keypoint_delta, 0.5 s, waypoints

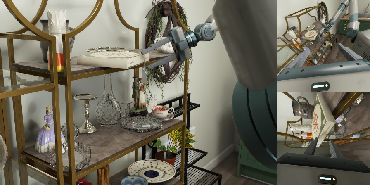R 34 154 1188, -89 39 -24, 38 92 10, 52. L 102 -84 668, 1 48 88, 100 5 -4, 128. Camera 541, 0 23 97, 100 -1 0

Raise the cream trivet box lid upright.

R460499482516549528477453516 L498500499501501500501501500
